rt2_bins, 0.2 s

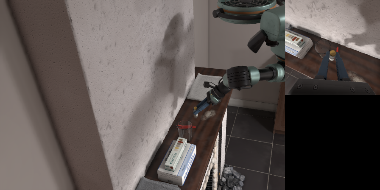R 376 -257 144, 65 -32 -69, -45 -89 0, 19. Camera 990 859 1096, -24 -80 -54, -93 36 -12

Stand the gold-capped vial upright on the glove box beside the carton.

0 159 145 140 129 129 125 204
